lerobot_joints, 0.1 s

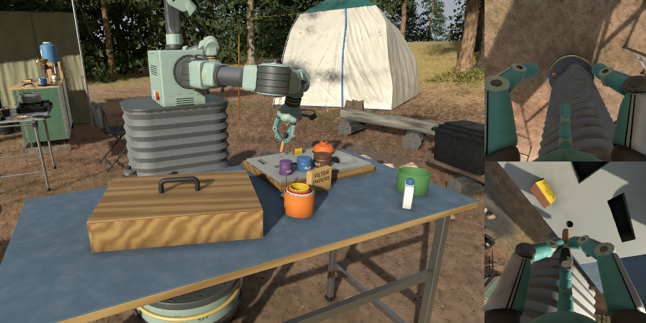R joints 90 73 -97 124 -106 85 -6, 369 -293 117, -2 30 -95, -88 -46 -12, 9, tips 0 -11 146, 11 6 146, -11 7 145. L joints 114 83 -93 132 -121 130 -12, 303 386 241, 0 0 -100, 96 -28 0, 85, tips 0 51 147, 44 -26 146, -44 -25 147. Torso joints 354. Base. Camera -294 -1436 462, 37 87 -32, 92 -39 -2
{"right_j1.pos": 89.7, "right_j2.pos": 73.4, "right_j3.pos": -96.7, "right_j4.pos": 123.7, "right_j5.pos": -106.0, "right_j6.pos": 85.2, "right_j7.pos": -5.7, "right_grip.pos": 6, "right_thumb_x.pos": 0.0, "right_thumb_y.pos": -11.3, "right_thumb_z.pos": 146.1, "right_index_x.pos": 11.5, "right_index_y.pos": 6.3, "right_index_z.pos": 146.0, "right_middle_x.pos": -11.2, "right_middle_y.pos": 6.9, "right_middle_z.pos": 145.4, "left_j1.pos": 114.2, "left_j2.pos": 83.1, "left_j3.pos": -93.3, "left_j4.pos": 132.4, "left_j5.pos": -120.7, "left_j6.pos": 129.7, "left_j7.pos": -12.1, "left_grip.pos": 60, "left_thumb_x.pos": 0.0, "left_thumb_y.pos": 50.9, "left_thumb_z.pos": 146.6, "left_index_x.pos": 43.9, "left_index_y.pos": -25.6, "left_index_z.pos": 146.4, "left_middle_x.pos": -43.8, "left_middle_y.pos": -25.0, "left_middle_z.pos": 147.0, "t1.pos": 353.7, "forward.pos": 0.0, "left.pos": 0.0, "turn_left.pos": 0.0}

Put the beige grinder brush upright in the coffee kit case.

{"right_j1.pos": 89.1, "right_j2.pos": 73.8, "right_j3.pos": -96.8, "right_j4.pos": 124.1, "right_j5.pos": -106.8, "right_j6.pos": 84.0, "right_j7.pos": -5.2, "right_grip.pos": 0, "right_thumb_x.pos": 0.0, "right_thumb_y.pos": -1.6, "right_thumb_z.pos": 141.1, "right_index_x.pos": -1.6, "right_index_y.pos": -0.8, "right_index_z.pos": 138.2, "right_middle_x.pos": 1.2, "right_middle_y.pos": 0.6, "right_middle_z.pos": 138.0, "left_j1.pos": 114.2, "left_j2.pos": 83.0, "left_j3.pos": -93.3, "left_j4.pos": 132.4, "left_j5.pos": -120.7, "left_j6.pos": 129.6, "left_j7.pos": -12.1, "left_grip.pos": 61, "left_thumb_x.pos": 0.0, "left_thumb_y.pos": 51.4, "left_thumb_z.pos": 146.6, "left_index_x.pos": 44.2, "left_index_y.pos": -25.9, "left_index_z.pos": 146.4, "left_middle_x.pos": -44.2, "left_middle_y.pos": -25.1, "left_middle_z.pos": 147.0, "t1.pos": 353.7, "forward.pos": 0.0, "left.pos": -0.1, "turn_left.pos": 0.0}
